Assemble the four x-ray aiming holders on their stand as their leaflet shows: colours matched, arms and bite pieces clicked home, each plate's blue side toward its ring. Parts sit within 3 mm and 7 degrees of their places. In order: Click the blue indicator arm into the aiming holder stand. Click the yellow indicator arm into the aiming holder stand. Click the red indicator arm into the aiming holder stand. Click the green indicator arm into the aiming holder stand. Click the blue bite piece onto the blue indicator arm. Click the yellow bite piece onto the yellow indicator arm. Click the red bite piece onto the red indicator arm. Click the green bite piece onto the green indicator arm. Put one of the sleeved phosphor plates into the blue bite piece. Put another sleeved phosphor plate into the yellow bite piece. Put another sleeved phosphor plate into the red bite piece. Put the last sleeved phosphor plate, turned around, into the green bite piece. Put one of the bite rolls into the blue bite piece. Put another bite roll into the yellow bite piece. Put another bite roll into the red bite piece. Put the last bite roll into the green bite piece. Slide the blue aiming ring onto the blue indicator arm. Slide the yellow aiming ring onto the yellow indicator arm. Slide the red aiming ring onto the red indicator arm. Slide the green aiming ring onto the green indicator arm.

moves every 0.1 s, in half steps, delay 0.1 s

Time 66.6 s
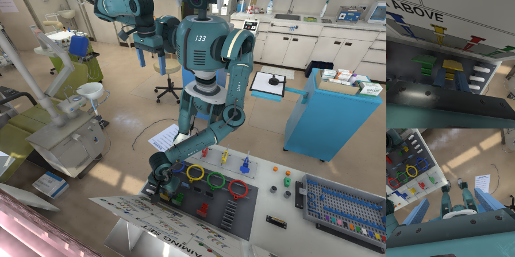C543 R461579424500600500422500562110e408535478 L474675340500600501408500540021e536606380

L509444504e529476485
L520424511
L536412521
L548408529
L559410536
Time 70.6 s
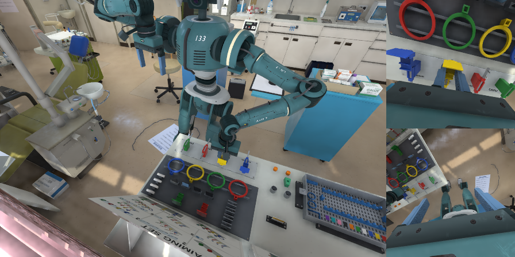C543 R461579425500600500422500562110e408535478 L534663375500600502408500539021e604585390

L500524500
L500524500
hold
L500516500
L500508500
L500502502
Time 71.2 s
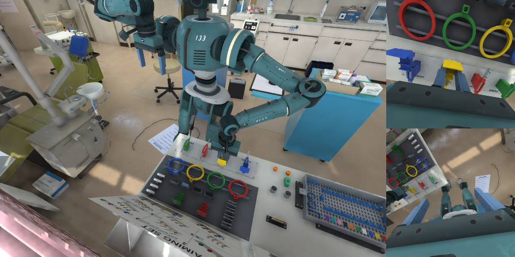C543 R461579425500600499422500562110e408535478 L534663375500600501408500539021e604585390

L500496500
L500494500
hold
hold
L500494500500500500512
hold
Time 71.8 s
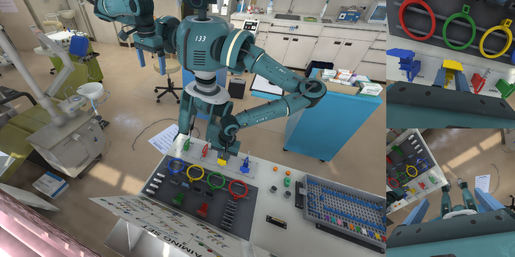C543 R461579424500600500422500562110e408535478 L534663375500600501408500538021e604585390

hold
hold
hold
hold
L500486500
L499470498
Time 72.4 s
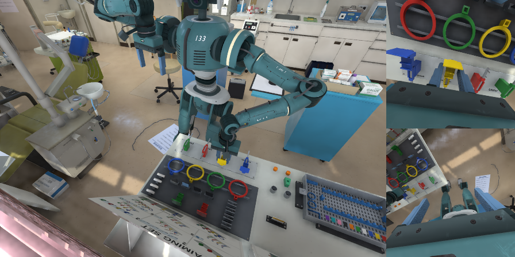C543 R461579424500600500422500562110e408535478 L534663375500600501408500538033e604585391

L498448493
L495436486
L487440470
L480454456
L472472439e467516475
